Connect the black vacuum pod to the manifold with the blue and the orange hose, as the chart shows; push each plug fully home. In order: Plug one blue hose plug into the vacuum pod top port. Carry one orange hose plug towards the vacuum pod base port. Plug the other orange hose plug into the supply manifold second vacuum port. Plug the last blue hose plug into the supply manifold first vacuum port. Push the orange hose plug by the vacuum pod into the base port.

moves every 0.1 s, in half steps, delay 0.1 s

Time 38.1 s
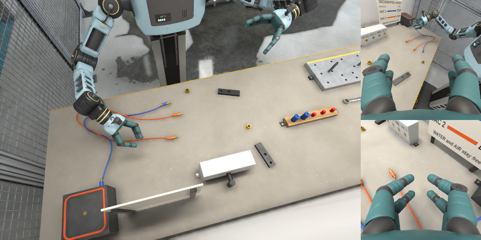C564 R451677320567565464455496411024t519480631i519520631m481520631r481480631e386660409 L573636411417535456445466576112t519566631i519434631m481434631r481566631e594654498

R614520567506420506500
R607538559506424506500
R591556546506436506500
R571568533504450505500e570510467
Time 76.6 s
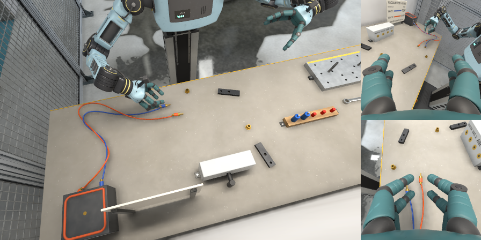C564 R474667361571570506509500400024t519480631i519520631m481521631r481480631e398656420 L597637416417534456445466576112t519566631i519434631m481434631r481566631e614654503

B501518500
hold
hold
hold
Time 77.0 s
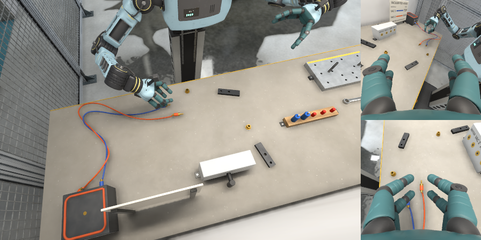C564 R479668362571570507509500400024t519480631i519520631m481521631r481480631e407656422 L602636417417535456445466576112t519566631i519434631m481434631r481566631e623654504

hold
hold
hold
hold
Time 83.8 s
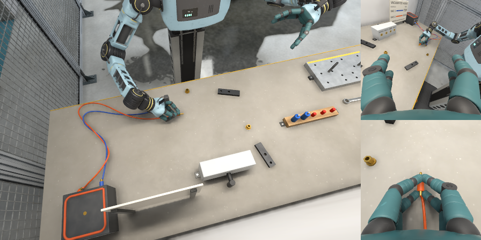C564 R486701362571570507510500401000t519498631i519507632m481509631r481490631e414666427 L602636417417535456445466576112t519566631i519434631m481434631r481566631e623654504

R499488502
R500472500
R500444496500504500500
R501422489500508500500
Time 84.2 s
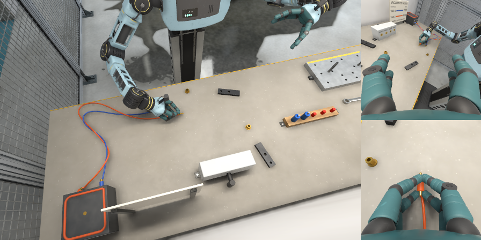C564 R486699362571570507510500401000t519498631i519507632m481509631r481490631e414666427 L602636417417535456445466576112t519566631i519434631m481434631r481566631e623654504

R503402477500518500500
R507390461501528498500
R510388444501536498500
R513390430499540497500e516484452
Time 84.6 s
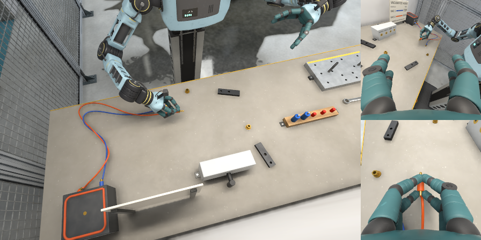C564 R487684358571570500500500400000t519498631i519507632m481509631r481490631e412663424 L602636417417535456445466576112t519566631i519434631m481434631r481566631e623654504

R515394422498544499500
R516398420498544499500
R515404422498542499500
R513412430498538499500
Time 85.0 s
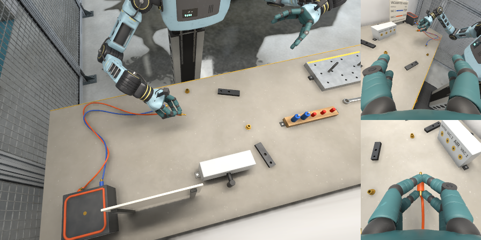C564 R489669345569570485478500402000t519498631i519507632m481509631r481490631e415660416 L602636417417535456445466576112t519566631i519434631m481434631r481566631e623654504

R510424439498532499500
R508438450498526499500m500467477
R506458467498518499500
hold
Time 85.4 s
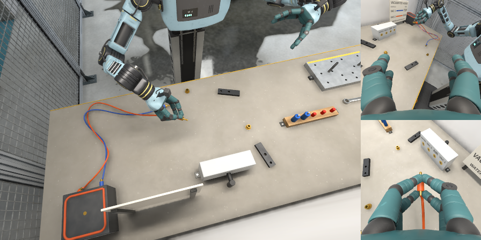C564 R491657336566570473463500407000t519498631i519507632m481509631r481490631e419656408 L602636417417535456445466576112t519566631i519434631m481434631r481566631e623654504

hold
hold
hold
R499498502
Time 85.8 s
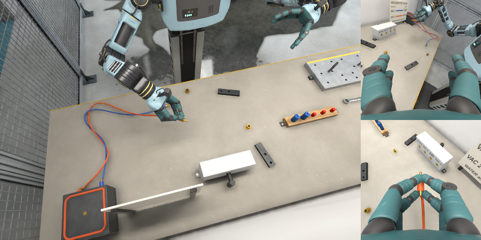C564 R492656334565570471460500408000t519498631i519507632m481509631r481490631e420655406 L602636417417535456445466576112t519566631i519434631m481434631r481566631e623654504

hold
hold
hold
hold
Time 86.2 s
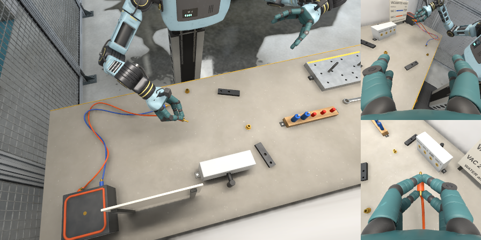C564 R492655334565570471460500408000t519498631i519507632m481509631r481490631e420655406 L602636417417535456445466576112t519566631i519434631m481434631r481566631e623654504

hold
R512498495500508500500
R528500486501516498500
R551504477499526497500
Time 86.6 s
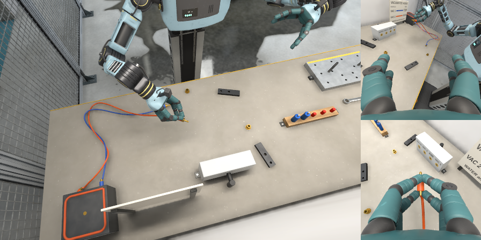C564 R492655334565570470458500409000t519498631i519507632m481509631r481490631e420655406 L602636417417535456445466576112t519566631i519434631m481434631r481566631e623654504

R569510473499534497500e549518481
R580520477496538498500e557524483
R588528484496542498500
R590536493496544498500
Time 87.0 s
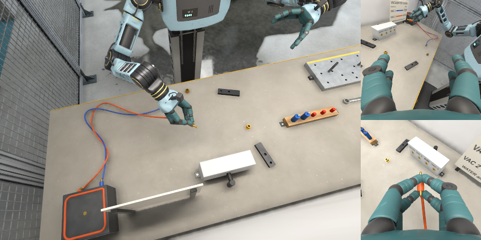C564 R502658329560569460444500417000t519498631i519507632m481509631r481490631e426657403 L602636417417535456445466576112t519566631i519434631m481434631r481566631e623654504

R591542503496546498500
R586548512495546497500
R585552518495546497500
R582556521495546497500
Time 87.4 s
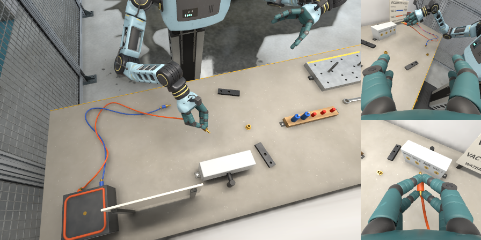C564 R516664329549568446426500433000t519498631i519507632m481508631r481490631e435661402 L602637417417535456445466576112t519566631i519434631m481434631r481566631e623654504

R580560520497546496500e565522501
R578564515497544496500e547486475
R576566506496544498500e528440443
R567570493496544498500e529410425
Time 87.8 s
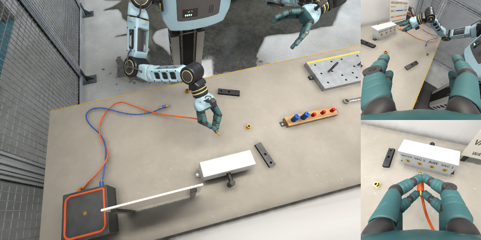C564 R528674331536567435412500452000t519498631i519507632m481508631r481490631e445665402 L602637417417535456445466576112t519566631i519434631m481434631r481566631e623654504

R554572479496544498500e543406428
R538568466496538498500e554424445
R527560458496528498500e557446465
R518548458498518499500e549460476
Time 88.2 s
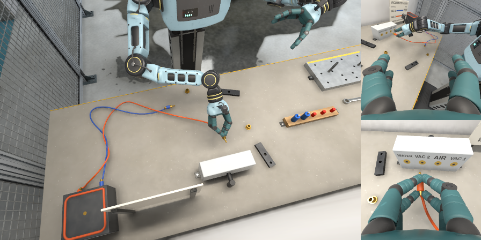C564 R537685328521566428404500472000t519498631i519507632m481508631r481490631e451653392 L602637417417535456445466576112t519566631i519434631m481434631r481566631e623654504

R510538460e538468484
R503526472e524478490
hold
hold
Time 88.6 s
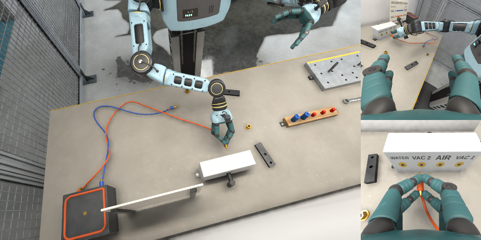C564 R539691322517565426403500478000t519498631i519507632m481508631r481490631e458647389 L602637417417535456445466576112t519566631i519434631m481434631r481566631e623654505

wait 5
R497498501
hold
hold
R496500491
R494500481e506486494
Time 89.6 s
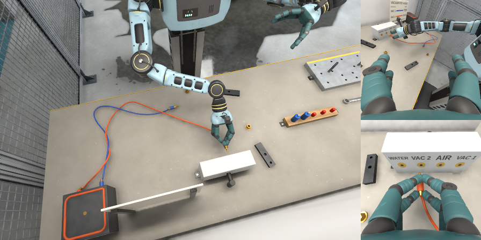C564 R539691322517565426403500478000t519498631i519507632m481508631r481490631e458646389 L602637417417535456445466576112t519566631i519434631m481434631r481566631e623654505

R495500475e508482493
R499498477e512478490
R500498479e513480493
R502498483e513480493
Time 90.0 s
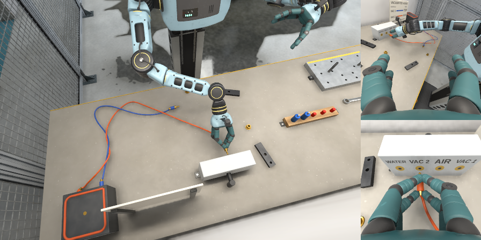C564 R539691318517565426403500478000t519498631i519507632m481508631r481490631e459644388 L602637417417535456445466576112t519566631i519434631m481434631r481566631e623654504

R502498483e514482494
R504498484e514482496
Re514486496
hold
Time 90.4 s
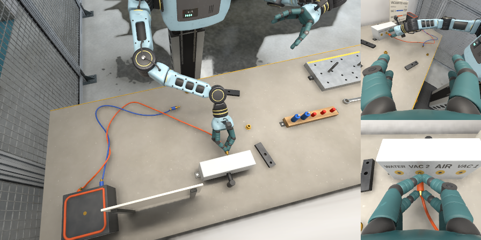C564 R540691315517565426403500477000t519498631i519507632m481508631r481490631e461642387 L602637417417535456445466576112t519566631i519434631m481434631r481566631e623654505

R498496499
hold
hold
hold
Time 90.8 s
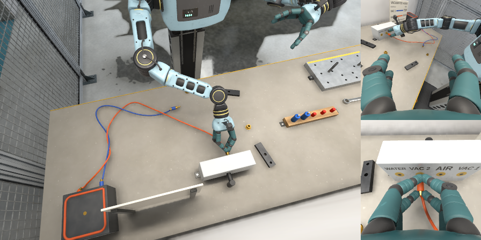C564 R540691315517565426403500478000t519498631i519507632m481508631r481490631e462640386 L602637417417535456445466576112t519566631i519434631m481434631r481566631e623654505

R498498499498500499500
R501498498495500497500
R503498495490500497500e507496499
R503498490488500498500
R502498488486500497500e508490498
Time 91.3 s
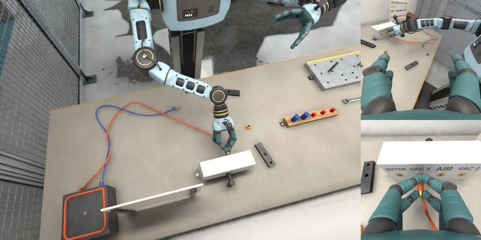C564 R540691314518564425403500477000t519498631i519507632m481508631r481490631e462641386 L602636417417535456445466576112t519566631i519434631m481434631r481566631e623654504

R500500487488500498500e508490498
R499500486488500496500e506488497
R499498486e509488496
R498498483e511486497
